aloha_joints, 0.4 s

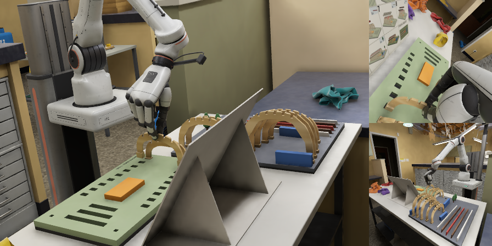R joints 6 19 111 -61 66 86, 561 -172 134, -9 4 -99, 9 -100 -5, 0, tips 21 56 176, 23 77 177, 9 63 90, -14 60 80, -31 60 72. Torso joints 484. Base. Camera 1502 -1082 575, -64 70 -31, 76 65 -10
[0.106, 0.336, 1.929, -1.061, 1.151, 1.494, 0.00, 0.021, 0.056, 0.176, 0.023, 0.077, 0.177, 0.009, 0.063, 0.090, -0.014, 0.060, 0.080, -0.031, 0.060, 0.072, 0.484, 0.000, 0.000, 0.000]

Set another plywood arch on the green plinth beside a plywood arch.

[0.109, 0.354, 1.914, -1.061, 1.158, 1.504, 0.00, 0.023, 0.073, 0.169, 0.026, 0.061, 0.171, 0.009, 0.063, 0.089, -0.014, 0.060, 0.080, -0.031, 0.060, 0.072, 0.484, 0.000, 0.000, 0.000]
